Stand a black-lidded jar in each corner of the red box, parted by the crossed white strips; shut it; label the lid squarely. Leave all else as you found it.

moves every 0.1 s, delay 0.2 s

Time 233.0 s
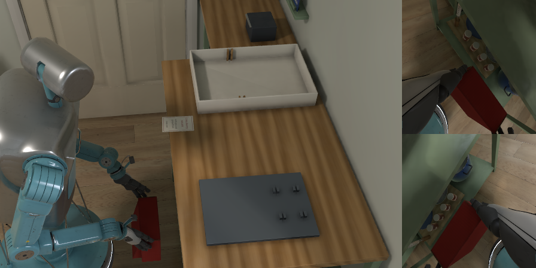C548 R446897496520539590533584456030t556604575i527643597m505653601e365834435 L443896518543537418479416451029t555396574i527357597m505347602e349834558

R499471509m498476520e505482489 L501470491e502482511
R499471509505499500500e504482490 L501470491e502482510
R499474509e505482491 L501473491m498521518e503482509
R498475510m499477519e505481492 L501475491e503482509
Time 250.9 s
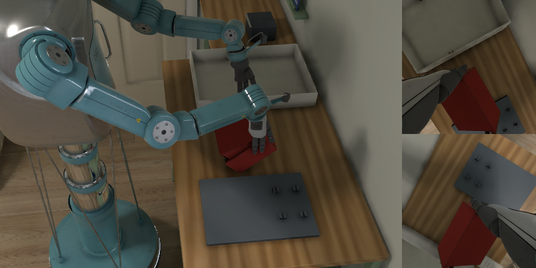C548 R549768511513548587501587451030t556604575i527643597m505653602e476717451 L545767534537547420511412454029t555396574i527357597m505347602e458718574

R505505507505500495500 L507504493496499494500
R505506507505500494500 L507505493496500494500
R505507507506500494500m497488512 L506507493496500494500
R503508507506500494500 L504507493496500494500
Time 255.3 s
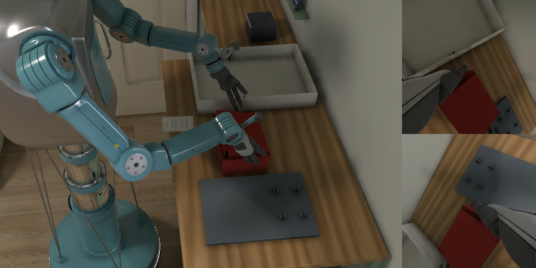C548 R539777503520537591527587459024t556604575i527643597m502642613e457733435 L533776537546536419486413453026t555396574i527357597m503353609e435734583

R478490496501497497500m501508492 L477490496500502497500
R479490496501497498500m501505495e486502483 L478490496m500499499
R481491497500497498500e489501484 L481492497500501498500
R485493497500497498500m500501499 L485494497501501498500
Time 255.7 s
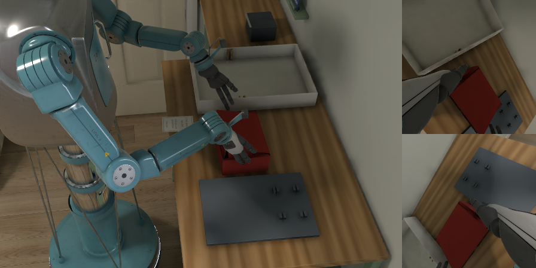C548 R529773502518535592532586460029t556604575i527643597m504652604e450735428 L523772535546535418481414453029t555396574i527357597m504347602e426737586

R490496498 L490496498e493501506
R495497499 L494497498500501499500
hold
hold
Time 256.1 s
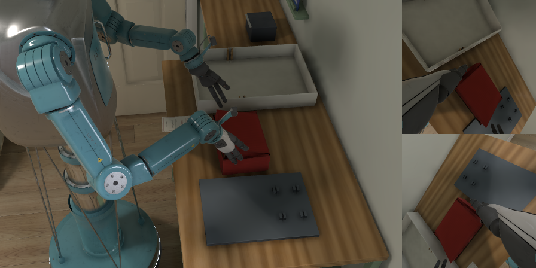C548 R524770500516535592535585461030t556604575i527643597m504654602e447736424 L517769534546534418479415452029t555396574i527357597m504347602e422738588

hold
hold
R500500501 L501500499
R499500503500500499500 L501500498
R499499506 L501500495
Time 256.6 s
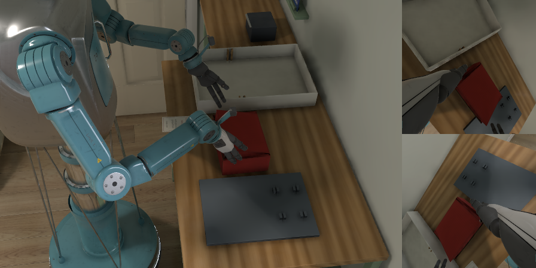C548 R523770501516535592535585461030t556604575i527643597m504654602e447736424 L517769533546534418478415452029t555396574i527357597m504347602e422738588

R498498508 L501499493
R498497509 L502498491500501501500
R497498510501500499500 L502498491
R498498510 L502499491
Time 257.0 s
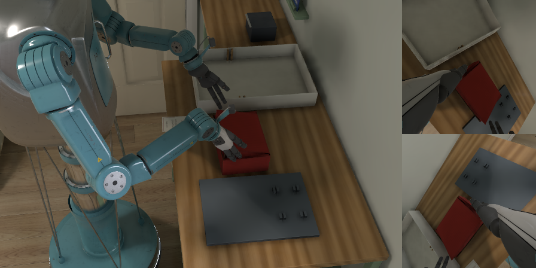C548 R523769503516535592535585461030t556604575i527643597m504654602e447736426 L518769531545534418478415453029t555396574i527357597m504347602e424738586

R498498509 L501500492
R498498508 L501500493
R499500507 L501500494
R499500505 L501500495
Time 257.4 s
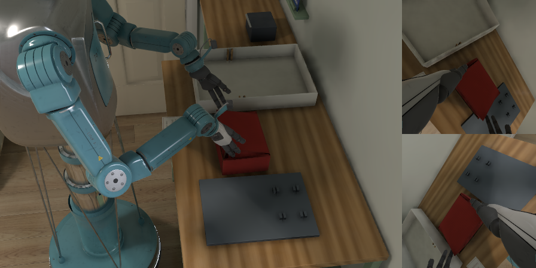C548 R522768507517534593536585462030t556604575i527643597m504654602e447737428 L519769527545534418479415453029t555396574i527357597m504346602e425738584

R499500504 L501500495
R499500504m500499501
Lm500503503
L500500498m500504504
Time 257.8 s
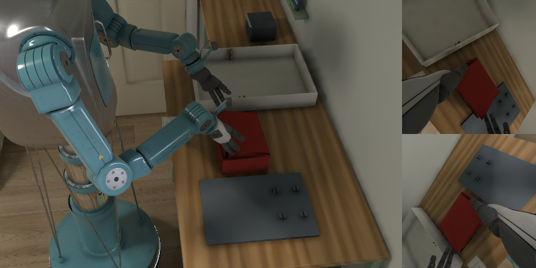C548 R521768509517535592536585462031t556604575i527643597m505656599e447737429 L519769526545535418479415452031t555396574i527357597m504344599e426738583

R500500502m499497504 Lm500504505
Rm499496505
Lm499505505
Rm499495506 L500499498m499505506
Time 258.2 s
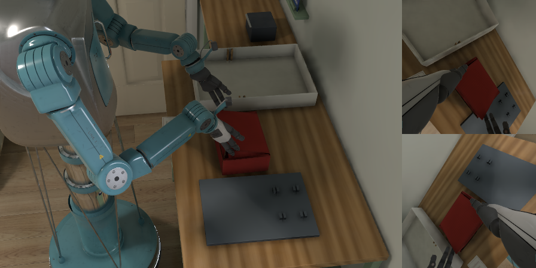C548 R521768509517535592536585461031t556604575i527643597m505656599e447737430 L519769526545535418479415452031t555396574i527357597m505344598e426739583

R500499501501500500500m499494506 L501498498498500499500m499506507
R500498501501500499500 L500497498499500498500m499505506
R499496502m499494506 L500495498m499507508
R499494502502500498500 L500494498499501498500m500508509
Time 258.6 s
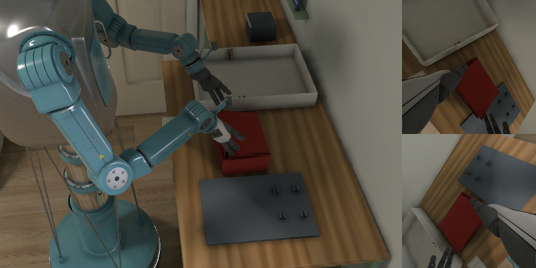C548 R522768509517535592537584461031t556604575i527643597m504655600e447737430 L519768526546535418478415451031t555396574i527357597m504344598e425739583

R500493502502500498500 L501492498498501497500m500508509
R500493502502499498500 L500492498498500497500m500509509
R499493502501499498500m500494507 L500493498499500497500m500509510
R499495501501500498500 L500495497m500509510
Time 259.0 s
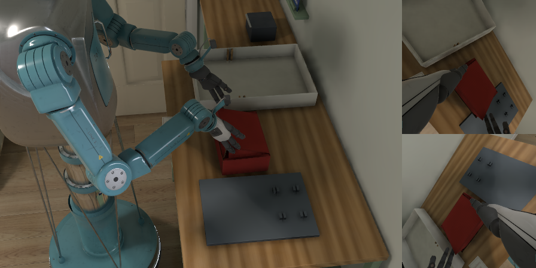C548 R522766509518534592539584462031t556604575i527643597m504655599e446737429 L519766526547534418476416451030t555396574i527357597m504345600e425739583

R499497501
Rm499493508 Lm500509509
R500499502502499500500m499493508 Lm500509509
Rm499492509
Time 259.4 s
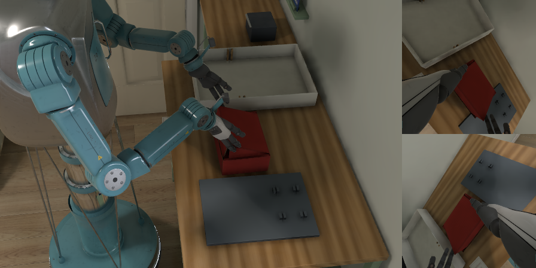C548 R522765509519534592540583461030t556604575i527643597m505655600e446738429 L519765526547534419475417450029t555396574i527357597m505346601e425739583

L500498496
hold
R500498503m499492509 L501497496498501498500m499509509
R499497503502500499500 L501496496
R499494503502500497500m499491509 L501494497498501497500m500509510
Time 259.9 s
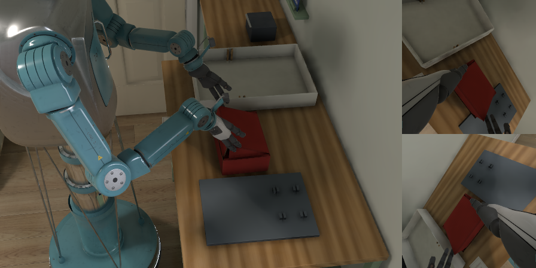C548 R522765509519534592540583461030t556604575i527643597m504654601e446737429 L519765526547535419475417450029t555396574i527357597m505346601e425739583

R500491503503499495500m499492508 L501490497498501495500
R500489503503499493500m499492509 L501488497499501492500
R501487503503499492500m500491509 L502486496499501490500
R502486503504499490500 L503485496499501489500m500509509
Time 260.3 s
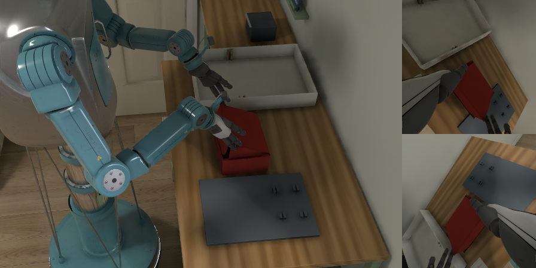C548 R522762509521532592545581462030t556604575i527643597m504654601e445738428 L519762527548533419471419450029t555396574i527357597m504346602e424739584

R504485503504499488500m499492509 L504485497499501487500e493501503
R504486504504499486500m499491509 L505486497499501486500e493501503
R506487504505499485500 L507488497500501484500m500509509e492501502
R507489504505499486500 L508489497500501484500e493502499
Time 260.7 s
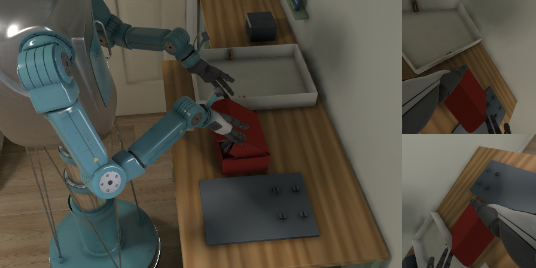C548 R523756509525527593556574463030t556604575i527643597m504654602e442738427 L521756527553527420459425447029t555396574i527357597m504347602e421739584

R508492505504499487500 L508491498499501486500
R506494505504499489500 L508493498499502489500
R504495504504499492500 L506496497499502492500
R502497504503499496500 L503497496498501495500
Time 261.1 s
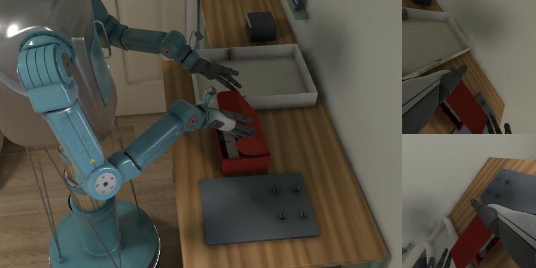C548 R527752509530519594570563465030t556604575i527643597m504654601e439739428 L524752527558519421446436445029t555396574i527357597m504347602e419740584

L501498496498501497500
Rm500490510
hold
hold
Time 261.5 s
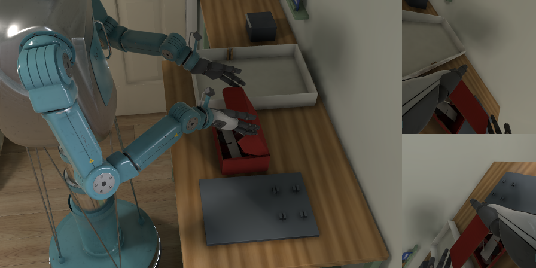C548 R528752509531516594573560466030t556604575i527643597m504654601e439740428 L525752528559517421442440445029t555396574i527357597m504347602e418740583

hold
hold
R499499504m500490511
R500498504 L501498497
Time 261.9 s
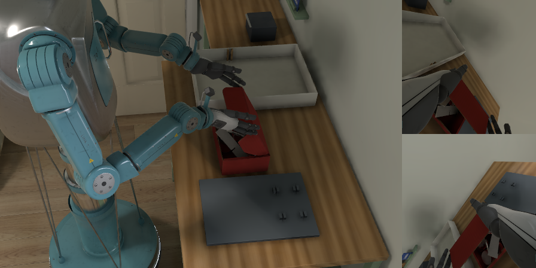C548 R528752509531516594573560466030t556604575i527643597m504654601e439740428 L525752528559517421442440445029t555396574i527357597m504347602e418740583

R502497504 L504497497m501509509
R506496505m500491510 L508496498
R511495506m500491509e514495500 L512494498
R515494506e518494501 L516493499
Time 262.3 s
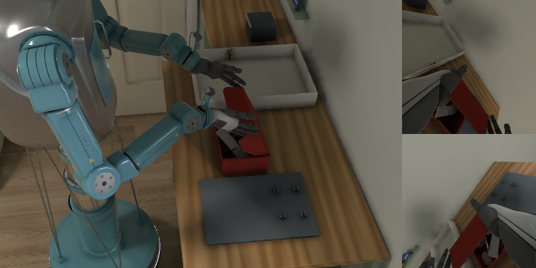C548 R529751509531516594573560466030t556604575i527643597m505654602e440739429 L526751528559517421442440445029t555396574i527357597m504347602e420740583

R517494506m499490510e518494503 L518493499498502499500
R518494507m498490510e518494505 L519494499
R518495507m498489510e518494505 L520495499m500508508
R518496507e518494505 L520496499
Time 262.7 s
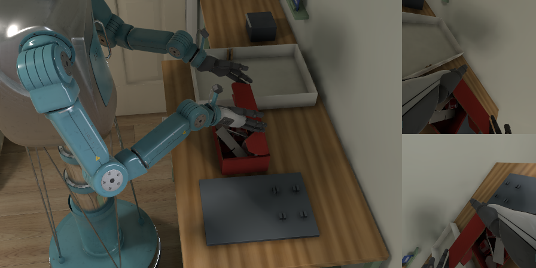C548 R535749510531516594573559466030t556604575i527643597m506654601e446737430 L532749529559516421442440445029t555396574i527357597m505347602e426738583

R519498507m498489510e517493506 L520497499m499508508
R518499507e517493507 L520499499
R517500507m498488511e516493506 L519500499
R515501507e514494506 L517501498
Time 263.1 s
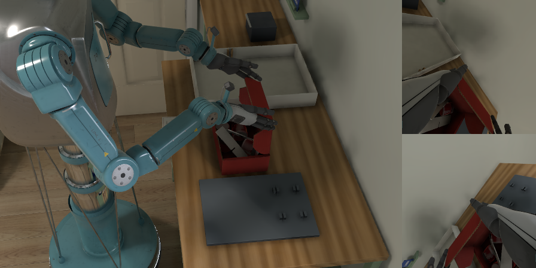C548 R543748512531516594573559466030t556604575i527643597m505653602e453735432 L540748530559516421442440445029t555396574i527357597m505347602e433735583

R511500507m498488511e511495505 L512500498
R506500506m498488511e507496503 L507500497
Rm498488512e504498501
Lm500507507
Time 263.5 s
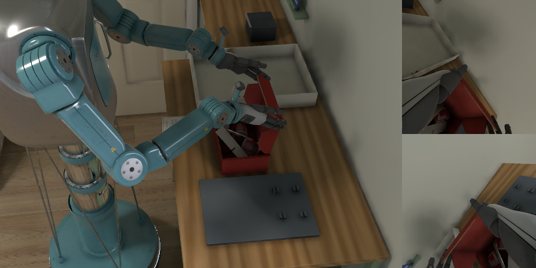C548 R549749512531516594573559465029t556604575i527643597m504652603e457733434 L546749531559517421442440445029t555396574i527357597m504347602e437734582

hold
Rm498490510 L501499496
Rm498491509
R500500506m499492509 L503500496
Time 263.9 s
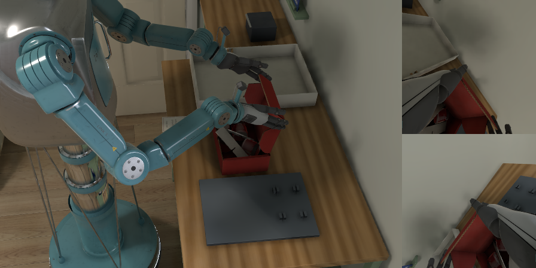C548 R549749512531516594573559465029t556604575i527643597m504652604e457733434 L547749531559517421442440445029t555396574i527357597m504347602e437734582

R503501506m499492509 L505500496
R508502506m499492508 L509502497
R513504506m498492508 L513503498
R515506507 L516505498m499508508
